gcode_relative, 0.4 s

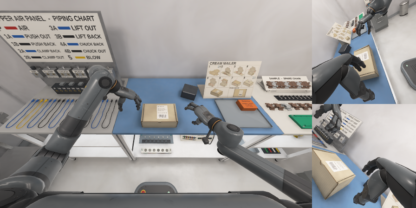R 480 -203 1019, 50 21 -84, 77 35 54, 72, tips 16 2 124, 28 91 125, 6 91 125, -13 40 67. L 490 144 1073, -10 11 -99, -31 94 14, 73, tips 17 -2 124, 28 -91 125, 6 -91 125, -17 -91 121. Base. Head 0 49. Camera 128 0 1516, 66 0 -75, 0 -100 0

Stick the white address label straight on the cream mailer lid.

M2
